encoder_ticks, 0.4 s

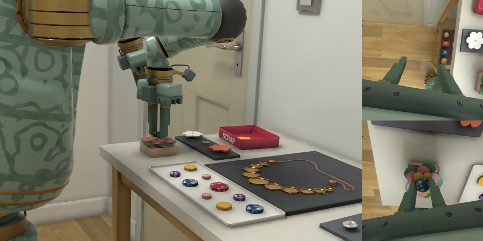R joints 100 -2 -106 93 -117 89 50, 397 75 57, 0 -1 -100, 34 -94 1, 27. L joints 112 70 -112 130 -136 85 32, 453 302 115, 32 3 -95, -12 -99 -7, 65. Torso joints 273. Base. Camera -142 -1110 386, 44 87 -23, 90 -44 4
3188,2025,846,3111,715,3061,2611,27,3323,2839,776,3523,496,3020,2408,65,273,0,0,2048

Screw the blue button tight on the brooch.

3136,2036,897,3113,634,3131,3145,20,3323,2839,776,3523,496,3020,2408,65,273,0,0,2048
